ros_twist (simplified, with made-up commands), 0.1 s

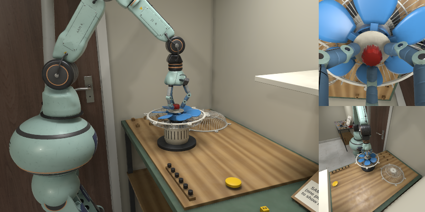R 437 -93 193, 0 0 -100, -91 42 0, 41, tips 0 -28 147, 24 15 147, -25 14 146. Base. Camera 18 -1115 494, 31 91 -27, 94 -33 -3

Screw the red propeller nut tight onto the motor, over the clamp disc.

twist: {linear: {x: 0.000, y: 0.000, z: 0.000}, angular: {x: 0.00, y: 0.00, z: 0.00}}
gripper: {position: 0.039}
thumb: {thumb_x: 0.000, thumb_y: 0.025, thumb_z: 0.000}
index: {index_x: -0.020, index_y: -0.014, index_z: 0.000}
middle: {middle_x: 0.026, middle_y: -0.013, middle_z: -0.002}
cmd_vel: {linear: {x: 0.000, y: 0.000}, angular: {z: 0.00}}
